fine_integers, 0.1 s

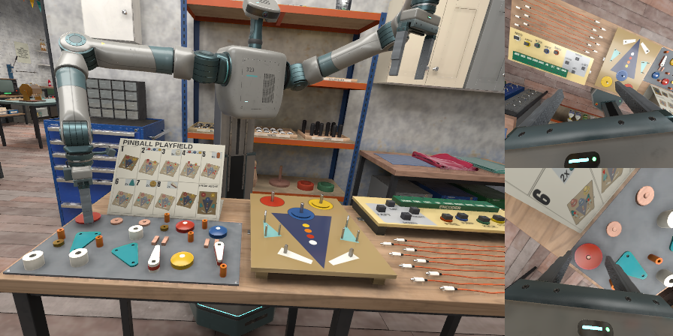R 244 -683 29, 0 0 -100, 100 8 0, 82. L 632 229 533, 0 0 -100, 0 -100 0, 128. Base. Camera 1130 -598 452, -82 48 -30, 48 87 7
24405,-68344,2950,-21283,-23090,-32,8215,63168,22906,53296,-31399,-3,30,12800,0,0,0

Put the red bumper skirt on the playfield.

24382,-68362,1813,-21284,-23102,-22,8216,63144,22911,53308,-31408,-3,42,12800,-13,-15,1
